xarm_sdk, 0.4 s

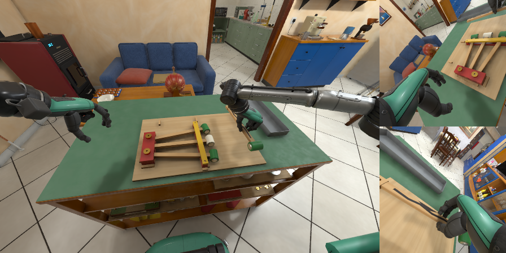R 493 -310 93, -4 -6 -100, 1 -100 6, 13, tips 15 32 124, 24 60 125, 6 60 125, -10 43 56, -22 41 51. L 452 230 195, 1 -1 -100, -87 50 -1, 52, tips 15 -13 125, 24 -80 125, 6 -80 125, -10 -40 66, -21 -39 59. Base. Head -8 37. Camera 146 -12 485, 70 -11 -71, -14 -99 2
right.set_servo_cartesian([493.1, -310.2, 93.0, 176.6, 2.4, 0.6])
right.set_gripper_position(113)
right.move_thumb(14.7, 32.1, 123.8)
right.move_index(24.1, 59.6, 125.4)
right.move_middle(5.8, 60.1, 124.7)
right.move_ring(-10.1, 42.8, 55.5)
right.move_little(-22.0, 41.4, 50.6)
left.set_servo_cartesian([452.3, 230.0, 194.8, -179.3, 0.0, -119.7])
left.set_gripper_position(463)
left.move_thumb(15.4, -12.8, 124.5)
left.move_index(24.0, -79.9, 125.4)
left.move_middle(6.1, -80.4, 124.8)
left.move_ring(-9.9, -40.0, 66.0)
left.move_little(-21.1, -39.4, 59.3)
base.move(0.0, 0.0, 0.0)
head.move(-8.1, 37.0)

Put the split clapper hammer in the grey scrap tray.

right.set_servo_cartesian([492.9, -310.3, 92.9, 176.6, 2.4, 0.6])
right.set_gripper_position(0)
right.move_thumb(16.8, 51.7, 116.7)
right.move_index(22.3, 49.0, 121.2)
right.move_middle(6.0, 51.7, 120.5)
right.move_ring(-10.2, 43.0, 55.3)
right.move_little(-21.5, 41.4, 50.5)
left.set_servo_cartesian([452.1, 230.0, 195.1, -179.3, 0.0, -119.7])
left.set_gripper_position(464)
left.move_thumb(15.5, -12.9, 124.6)
left.move_index(23.9, -80.2, 124.9)
left.move_ring(-10.0, -40.0, 66.2)
left.move_little(-20.7, -39.0, 58.9)
base.move(6.4, -6.9, 0.0)
